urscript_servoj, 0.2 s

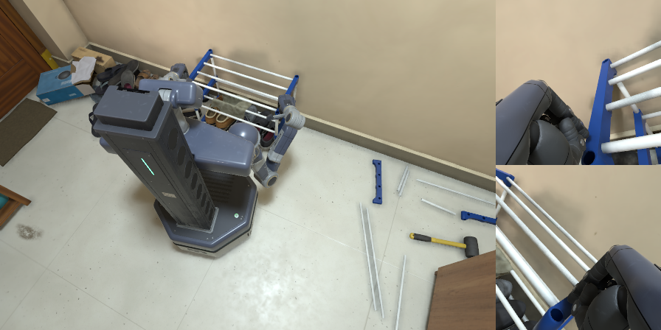R joints 62 20 -25 118 57 -86 -28, 459 -297 447, 39 22 -89, 86 26 44, 0, tips 21 44 81, 18 48 125, 6 43 75, -10 40 66, -22 38 59. L joints -27 32 42 108 -2 -71 -16, 587 235 448, 44 -4 -90, -89 -11 -44, 0, tips 21 -44 81, 17 -48 124, 6 -43 75, -10 -40 66, -22 -38 60. Torso joints 19. Base. Camera -487 -399 1586, 46 15 -88, 21 -98 -5
servoj([1.0878, 0.3562, -0.4362, 2.0566, 0.9907, -1.5024, -0.4830]) # right
rq_move(255) # right
set_thumb([0.021, 0.044, 0.081]) # right
set_index([0.018, 0.048, 0.125]) # right
set_middle([0.006, 0.043, 0.075]) # right
set_ring([-0.010, 0.040, 0.066]) # right
set_little([-0.022, 0.038, 0.059]) # right
servoj([-0.4665, 0.5583, 0.7303, 1.8896, -0.0394, -1.2418, -0.2776]) # left
rq_move(255) # left
set_thumb([0.021, -0.044, 0.081]) # left
set_index([0.017, -0.048, 0.124]) # left
set_middle([0.006, -0.043, 0.075]) # left
set_ring([-0.010, -0.040, 0.066]) # left
set_little([-0.022, -0.038, 0.060]) # left
set_torso([0.019])
set_base([0.000, 0.000, 0.0000])

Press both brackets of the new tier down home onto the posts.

servoj([1.0684, 0.3991, -0.4357, 2.0368, 0.9911, -1.4971, -0.4529]) # right
set_thumb([0.022, 0.044, 0.080]) # right
set_ring([-0.010, 0.040, 0.067]) # right
set_little([-0.022, 0.038, 0.060]) # right
servoj([-0.4556, 0.5975, 0.7160, 1.8612, -0.0609, -1.2469, -0.2795]) # left
set_thumb([0.022, -0.044, 0.081]) # left
set_index([0.017, -0.047, 0.125]) # left
set_base([0.000, 0.000, -0.0001])
